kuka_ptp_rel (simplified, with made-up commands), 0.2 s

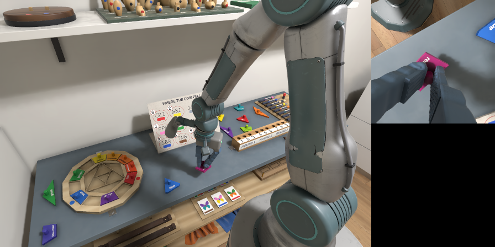R joints 14 15 138 2 25 51, 376 -79 886, 2 1 -100, 92 40 3, 11. Torso joints 145. Base. Camera 68 364 1467, 53 -61 -59, -75 -66 1

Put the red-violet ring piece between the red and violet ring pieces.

PTP_REL {A1 -3.69, A2 -0.01, A3 -1.84, A4 -0.03, A5 2.02, A6 -11.93}
GRIP(8.1)
